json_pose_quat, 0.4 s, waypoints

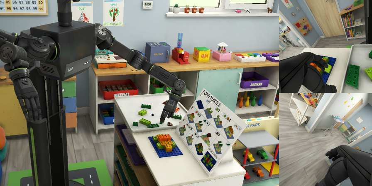R 278 -441 421, -1 0 -100, 92 -39 -1, 81, tips 13 -10 103, 18 89 104, 3 90 105, -11 90 102, -24 88 86. L 443 350 90, -20 -3 -98, -11 99 0, 46, tips 13 -10 105, 19 -68 105, 6 -69 105, -8 -34 55, -18 -33 50. Base. Camera 1013 -1094 910, -42 82 -40, 88 47 5
{"right": {"position": [0.278, -0.441, 0.421], "rotation": [0.002, -0.833, -0.553, 0.002], "gripper": 0.081, "thumb": [0.013, -0.010, 0.103], "index": [0.018, 0.089, 0.104], "middle": [0.003, 0.090, 0.105], "ring": [-0.011, 0.090, 0.102], "little": [-0.024, 0.088, 0.086]}, "left": {"position": [0.443, 0.350, 0.090], "rotation": [0.099, 0.052, -0.994, 0.008], "gripper": 0.046, "thumb": [0.013, -0.010, 0.105], "index": [0.019, -0.068, 0.105], "middle": [0.006, -0.069, 0.105], "ring": [-0.008, -0.034, 0.055], "little": [-0.018, -0.033, 0.050]}, "base": [0.000, 0.000, 0.000]}

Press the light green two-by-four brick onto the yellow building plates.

{"right": {"position": [0.277, -0.441, 0.422]}, "left": {"position": [0.326, 0.371, 0.075], "rotation": [0.139, -0.052, -0.989, -0.007]}}
